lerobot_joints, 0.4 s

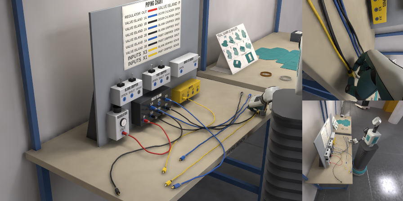R joints -38 20 116 -36 -63 35, 210 -430 4, -19 -56 -81, 94 -33 0, 7, tips 18 31 106, 18 62 106, 6 43 73, -10 40 66, -21 39 59. Torso joints 414. Base. Camera 175 1663 963, 27 -88 -40, -96 -29 -1
{"j1.pos": -37.6, "j2.pos": 20.3, "j3.pos": 115.5, "j4.pos": -35.5, "j5.pos": -63.1, "j6.pos": 34.7, "grip.pos": 7, "thumb_x.pos": 17.9, "thumb_y.pos": 30.7, "thumb_z.pos": 106.0, "index_x.pos": 18.0, "index_y.pos": 62.2, "index_z.pos": 106.4, "middle_x.pos": 6.3, "middle_y.pos": 43.2, "middle_z.pos": 73.4, "ring_x.pos": -10.1, "ring_y.pos": 40.4, "ring_z.pos": 65.7, "little_x.pos": -21.4, "little_y.pos": 39.2, "little_z.pos": 59.2, "t1.pos": 414.1, "forward.pos": 0.0, "left.pos": 0.0, "turn_left.pos": 0.0}

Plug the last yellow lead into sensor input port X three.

{"j1.pos": -37.5, "j2.pos": 20.4, "j3.pos": 115.2, "j4.pos": -35.2, "j5.pos": -62.9, "j6.pos": 34.8, "grip.pos": 1, "thumb_x.pos": 17.9, "thumb_y.pos": 35.2, "thumb_z.pos": 106.3, "index_x.pos": 18.0, "index_y.pos": 59.1, "index_z.pos": 108.4, "middle_x.pos": 6.3, "middle_y.pos": 43.4, "middle_z.pos": 74.0, "ring_x.pos": -10.1, "ring_y.pos": 40.4, "ring_z.pos": 66.2, "little_x.pos": -21.0, "little_y.pos": 39.4, "little_z.pos": 59.4, "t1.pos": 414.0, "forward.pos": -0.1, "left.pos": -0.2, "turn_left.pos": 0.0}
